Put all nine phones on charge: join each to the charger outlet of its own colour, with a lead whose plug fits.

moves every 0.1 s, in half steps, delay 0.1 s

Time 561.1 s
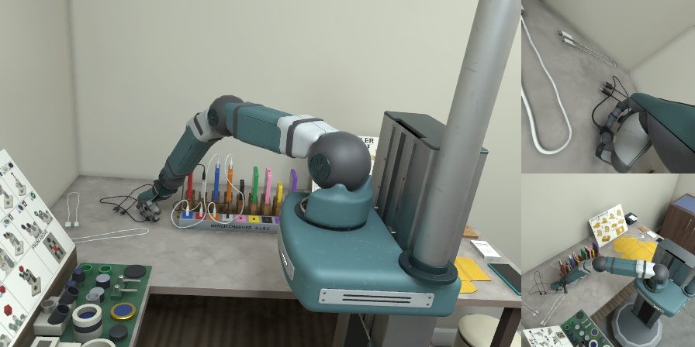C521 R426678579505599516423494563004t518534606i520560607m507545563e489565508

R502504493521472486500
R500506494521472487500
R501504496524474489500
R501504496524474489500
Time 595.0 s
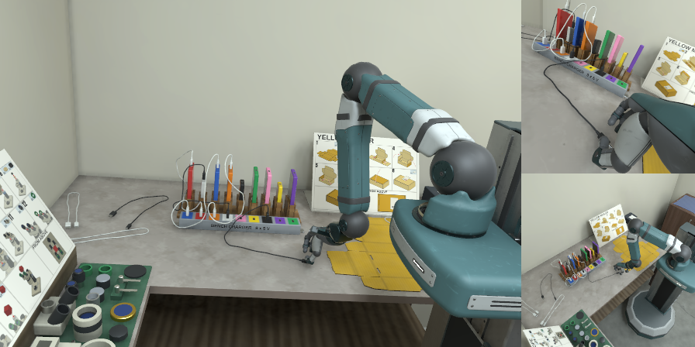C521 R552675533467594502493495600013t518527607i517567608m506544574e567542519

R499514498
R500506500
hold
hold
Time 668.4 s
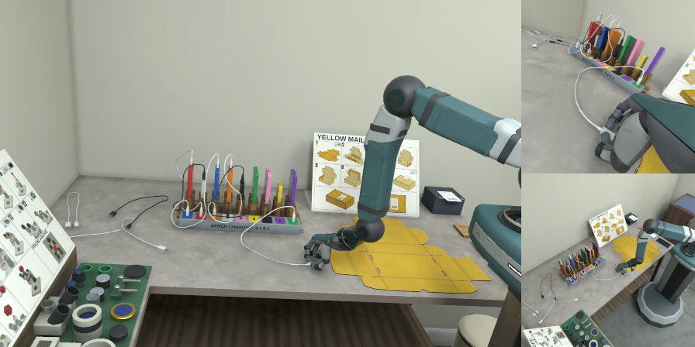C521 R556679530468594492460495592002t519533606i519557607m507544564e590544507

R498502499513472480500
R497502497513472480500
R497502497513472481500
R498502499516470483500
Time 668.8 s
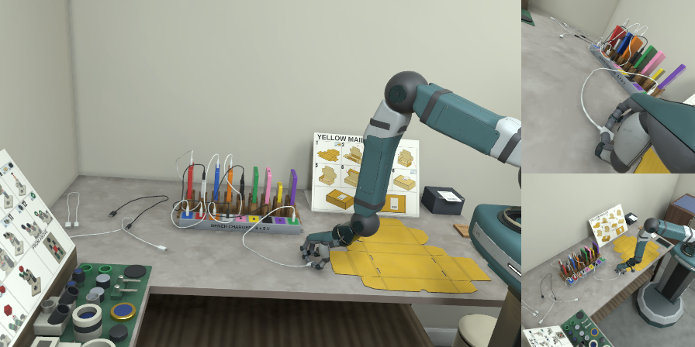C521 R556679530485599496441494581002t519534606i519557607m507545562e590541505

R498502499516470483500
R498502499516470483500
R499502498516470485500
R499502498519472486500
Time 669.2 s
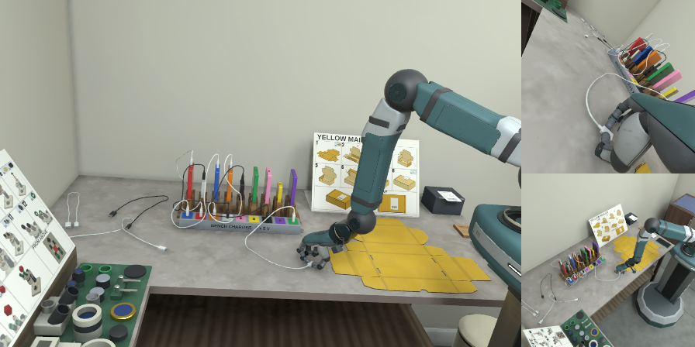C521 R556679531498600506424495565002t519534606i519557608m507545562e590540504

R499502496519472488500
R499502496519470488500
R499504496521472487500
R499504498522472489500
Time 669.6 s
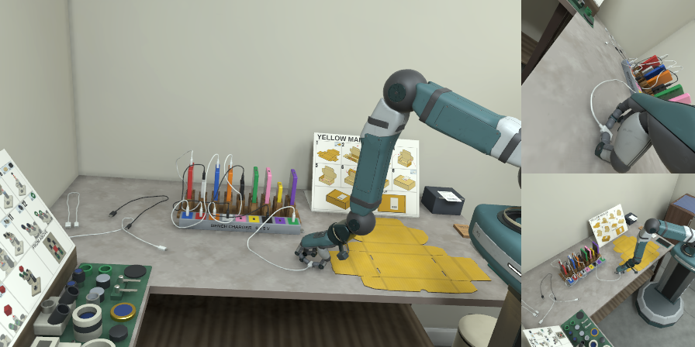C521 R556679531505598520412495547002t519534606i519557608m507545562e589540503

R499504498522472491500
R499504496525474493500
R501502496525474493500
R503502497527474494500
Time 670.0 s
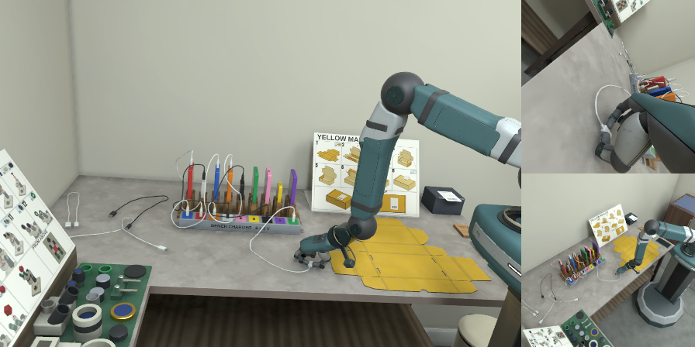C521 R556679531505592538404495527002t518534606i519558608m507545562e587542502

R501504498528476496500
R501504498528476496500
R501504498530478497500
R501504498531480499500
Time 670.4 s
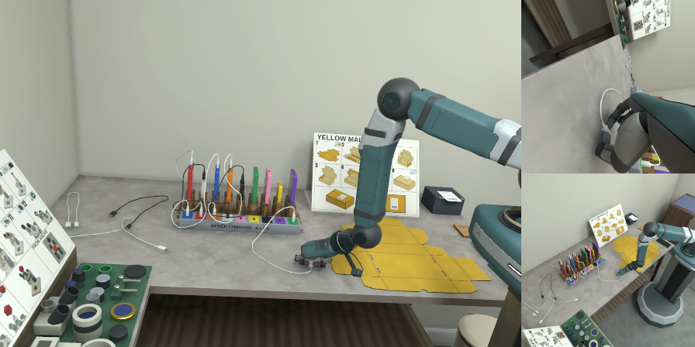C521 R556678531500583557400495507002t518534606i519558608m507545562e586546502

R501504498531480499500
R501504498533482499500
R501504498532484501500
R502504499521490502500
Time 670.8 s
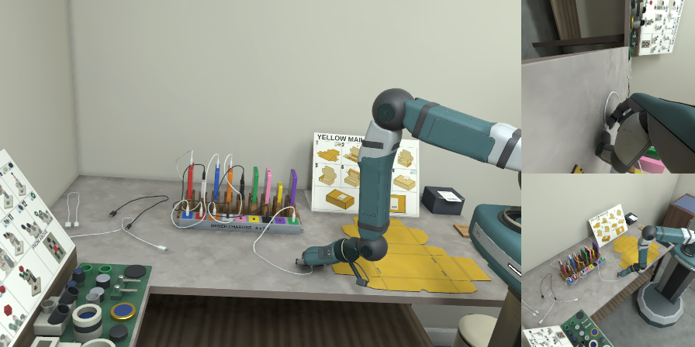C521 R556678531491567574400496492002t518534606i519558608m507545562e584552502

R502504499
hold
hold
hold
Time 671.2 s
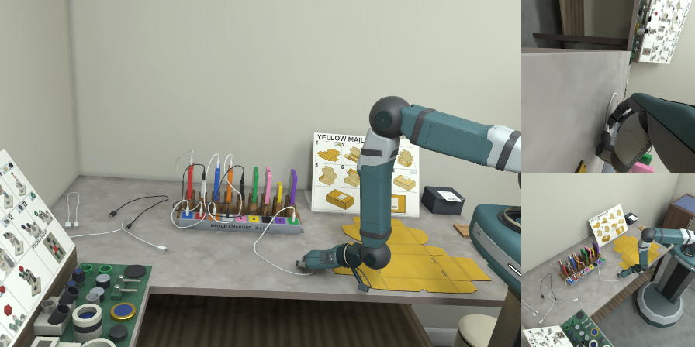C521 R556678531488560579401497487002t518534606i519558608m507545562e583556502

hold
R500496500498500499500t501506497i501491495
R500484500494502500500i501490495
R501462502487506500500t501505498i501491496
R501448502483508499500t500502498i501494497
